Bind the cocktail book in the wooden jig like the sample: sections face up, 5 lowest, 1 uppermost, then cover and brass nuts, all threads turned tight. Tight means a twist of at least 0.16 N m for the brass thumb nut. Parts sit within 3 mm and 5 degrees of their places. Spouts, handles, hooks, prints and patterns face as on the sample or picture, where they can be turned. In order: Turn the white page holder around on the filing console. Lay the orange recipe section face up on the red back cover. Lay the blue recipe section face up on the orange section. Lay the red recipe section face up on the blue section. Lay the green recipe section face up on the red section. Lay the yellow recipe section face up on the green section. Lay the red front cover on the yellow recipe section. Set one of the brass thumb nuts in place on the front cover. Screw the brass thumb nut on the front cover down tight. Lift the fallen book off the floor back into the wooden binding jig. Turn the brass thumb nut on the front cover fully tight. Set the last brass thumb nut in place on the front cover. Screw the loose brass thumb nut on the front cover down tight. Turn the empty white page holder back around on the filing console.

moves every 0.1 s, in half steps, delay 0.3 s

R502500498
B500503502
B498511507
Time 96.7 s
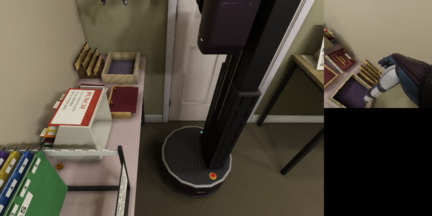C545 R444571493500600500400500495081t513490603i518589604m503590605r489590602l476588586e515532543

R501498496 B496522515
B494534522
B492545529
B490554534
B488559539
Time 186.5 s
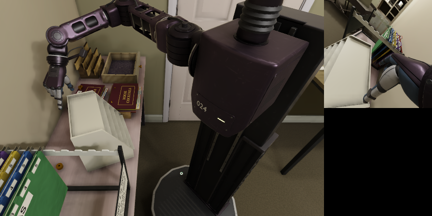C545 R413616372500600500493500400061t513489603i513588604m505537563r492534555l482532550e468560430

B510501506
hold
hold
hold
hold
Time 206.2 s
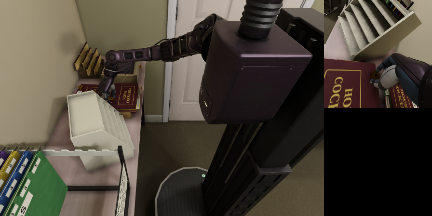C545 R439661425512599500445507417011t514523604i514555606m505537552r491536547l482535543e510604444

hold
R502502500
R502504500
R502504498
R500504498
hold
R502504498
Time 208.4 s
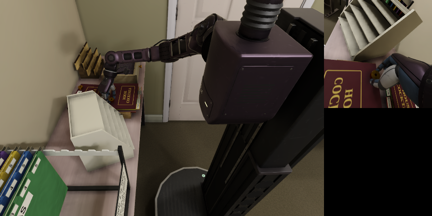C545 R439661425512599500445507417011t515523604i514555606m505537552r491536547l482535543e509605443

hold
R500502502
R502504502
R504504501
R506502499
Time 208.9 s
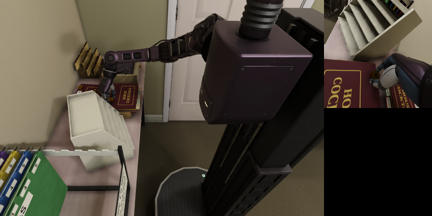C545 R438661425512599500445507417011t515523604i514555605m505537552r491536547l482535543e508605442

R506502497t500517495
hold
R502504498
R500504498
hold
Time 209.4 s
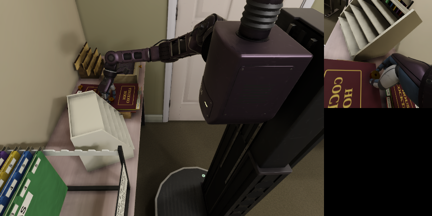C545 R439661425512599500445507417011t515523604i514555605m505537552r491536547l482535543e509605443

hold
R502496500
R502488502500500502500
R505490515500500514500
R507496529500500524500
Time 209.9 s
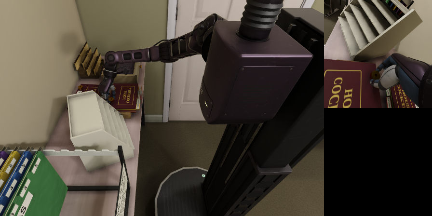C545 R439661425512599500445507417011t514523604i514555605m505537552r491536547l482535543e508605443

R508506539500500522500
R506510539
R504512526
R502512510
hold
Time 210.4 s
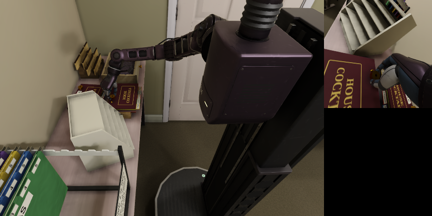C545 R439661431500600500444500417011t514523604i514555605m505537552r491536547l482535543e514605446

R500504498t502513497i501487496
Rt501505499i500495499
Rt500499500i500501500
Rt500497500i501503500
Rt500495500i501505500
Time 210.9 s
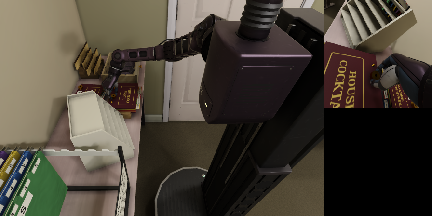C545 R439663434500600500444500417011t514522604i514555605m505537552r491536547l482535543e514605445

Ri500505500m500499504r500500503l500500502
R502498498t499497500i499503500m500500505r500499503l500499503
Rt499499500m500500505r500498506l500498505
Ri499500500m500500505r500500503
Rm500500505r500500503l500500502
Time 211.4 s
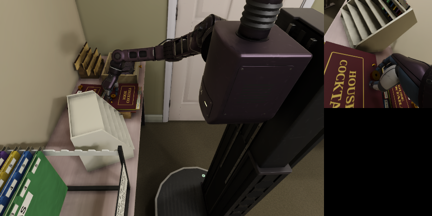C545 R439663434500600500444500417019t514517604i514561606m505537555r491535548l482535544e514605445

Rm500500504l501500501
Rr500500502l501500501
Rl501500501
Rl500500501
Rt500504499i500496499r500499501l500500501
Rt500509499i500491498m500500498r500499500l500500499
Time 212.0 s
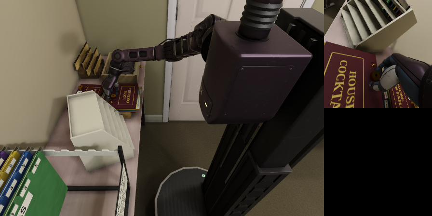C545 R439663434500600500444500417020t513517604i513562606m505537562r492534554l482533549e514605445

Rt500504500i500495500m500499500r500499501l500500501
Rt500503501i500497501m500500501r500500501
Rt500503499i500497499m500500501
Rt501510497i501490497m500500498r500500498l501500498
Rt501516495i502485495
Rm500500497r500500497
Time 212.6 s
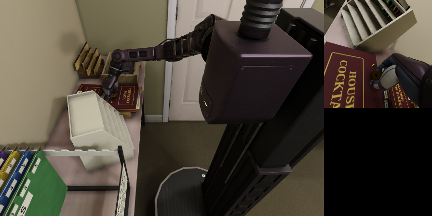C545 R439663434500600500444500417013t513521605i513557606m505536562r492534555l482533550e514605445

R502494498t501516496i502484495m500500497r500500498l501500498
R502486498r500500498
R500480490m500500497r500500498l500500498
R498480474t502517495i503484495r500500498l500500498
R496486460
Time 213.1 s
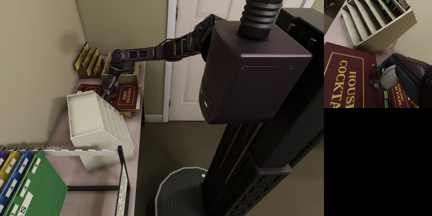C545 R439663434500600500444500417010t512523604i513555605m506536558r492533552l483533547e514605445

R497494454m500500498r500500498l500500498
R498498462
R500500478
Rm500501498r500501499l500501499
hold
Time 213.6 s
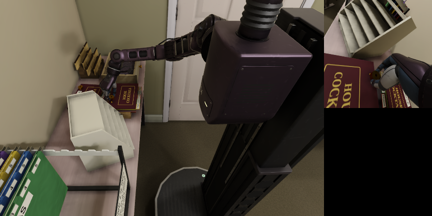C545 R439660427500600500444500417010t512523604i514555605m506537555r492533550l482533545e515605446

R500498498
hold
R499500496r500501499l500501499
R499502496
hold
R500502498
R500504500t503516495r499501499
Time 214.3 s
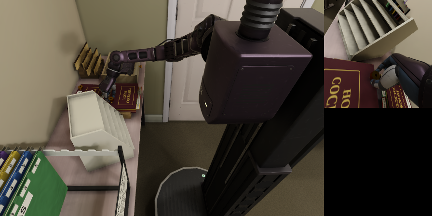C545 R438660425500600500444500417011t512523604i514555605m506538553r492535548l482534543e514605445

R500506500
R502506498
R502504498
R502504498
hold
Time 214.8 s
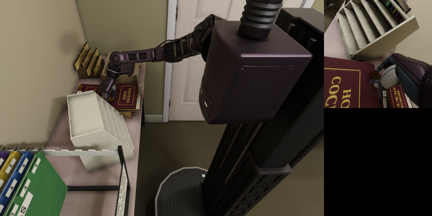C545 R438661425500600500444500417011t513523604i514555605m506538553r491536547l482535542e514606445

R502502498
hold
R502500498
hold
hold
hold
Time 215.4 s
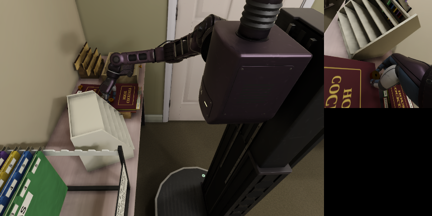C545 R438662425500600500444500417011t513523604i514555605m506538553r491536547l482535542e514606444

hold
R502502498
hold
hold
R502498498
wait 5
R502500500502544500500t501513496i501487496
R502502498502588498500t500505499i500495499e559512513
R504500497500616500500t500499500i500501500e570532497
R501500496500620502500t501500500i501500500
R500500498500624502500t501501500
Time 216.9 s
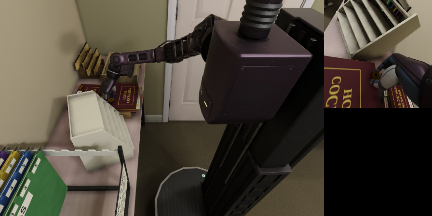C545 R438662425500600500438500421011t513523604i513555605m506538553r491536547l482535542e515606445

R498500498500626502500t501500500i501500500
R498498500500602502500t501493500i500507500m500500501r500500501l500500501
R500498500502566502500t501491500i499510500m500499505r500500503l500499503
R500498500502512500500i499507500m500499506r501497504l501498503
R500500500502470500500t499497500m500499506r500498505l500499503
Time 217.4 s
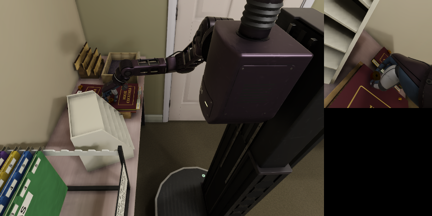C545 R439662425501600499400501506014t512521604i514557605m506538553r491536547l482535542e527618438

R500500502500462500500m500500504r500500503l500500502
R502500500500478500500m500500503r500500503l500500502
Rr500500503
Rr500500502l500500501
Rr500500502l500500501
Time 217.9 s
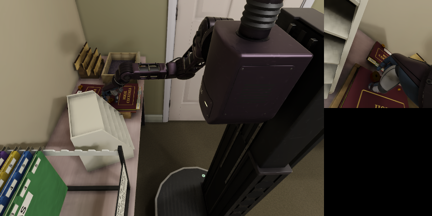C545 R438662425500600500402500518025t513513604i513565605m506536560r492534552l481533546e527620435

R495498509r500500501l500500501
R489498530l501500501
R480498538l501500502
R475498520
R479498495
